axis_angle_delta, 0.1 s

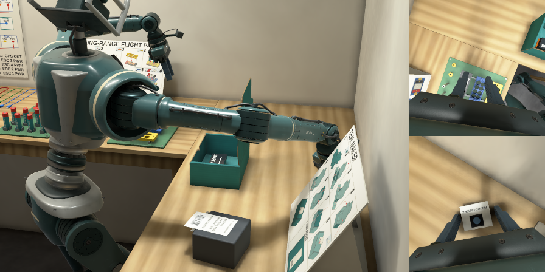R 628 -441 16, 36 -1 -93, -5 -100 -1, 76. L 489 275 228, 26 -15 -95, -65 -76 -6, 37. Base. Camera -537 -1358 779, 54 75 -38, 81 -59 0

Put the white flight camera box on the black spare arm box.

right rotation: -0.23 0.92 -0.32 0.1; gripper: 7.5
left position: 0.0 0.0 0.0
base: 0.0 0.0 0.0
